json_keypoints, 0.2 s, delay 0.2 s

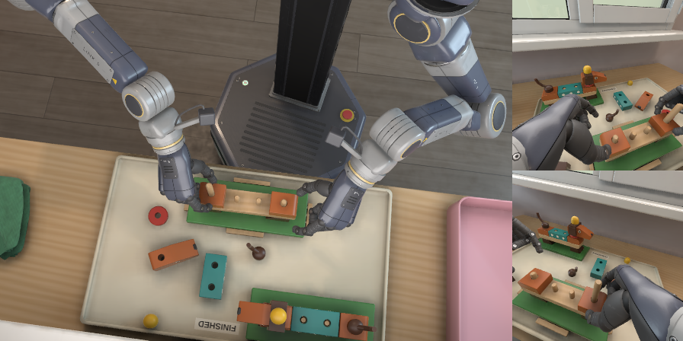R 451 -59 112, -10 45 -89, 98 20 -1, 24, tips 16 19 124, 16 73 125, 6 45 63, -10 43 56, -22 42 51. L 431 121 141, 12 -58 -81, -98 -20 0, 37, tips 15 -11 124, 15 -82 125, 7 -43 74, -10 -41 66, -21 -39 60. Base. Camera 645 103 1053, -27 -9 -96, -33 94 0
{"right": {"points": [462.5, -112.7, 218.8, 429.3, -63.5, 112.2, 472.5, -54.6, 111.9], "thumb": [15.7, 19.4, 124.3], "index": [15.6, 72.6, 125.3], "middle": [6.1, 44.6, 62.7], "ring": [-10.1, 43.3, 55.8], "little": [-21.9, 41.6, 51.0]}, "left": {"points": [417.5, 190.1, 237.7, 403.6, 115.1, 140.7, 459.3, 126.7, 140.5], "thumb": [14.7, -11.0, 124.2], "index": [15.1, -82.3, 125.3], "middle": [6.6, -43.4, 74.1], "ring": [-9.6, -40.5, 66.1], "little": [-21.2, -38.6, 59.9]}, "base": [0.0, 0.0, 0.000]}

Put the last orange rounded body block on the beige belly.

{"right": {"points": [462.3, -113.0, 215.3, 426.1, -64.5, 108.7, 475.7, -54.4, 108.4], "thumb": [15.6, 14.3, 124.3], "index": [15.4, 77.4, 125.3], "middle": [6.1, 44.7, 62.7], "ring": [-10.2, 43.6, 55.6], "little": [-21.5, 41.6, 51.0]}, "left": {"points": [417.3, 190.3, 237.7, 403.3, 115.3, 140.8, 459.5, 127.0, 140.6], "thumb": [14.7, -11.1, 124.2], "index": [15.2, -82.4, 125.3], "middle": [6.6, -43.4, 74.2], "ring": [-9.6, -40.6, 66.2], "little": [-21.1, -38.6, 60.0]}, "base": [-0.1, 0.0, 0.000]}
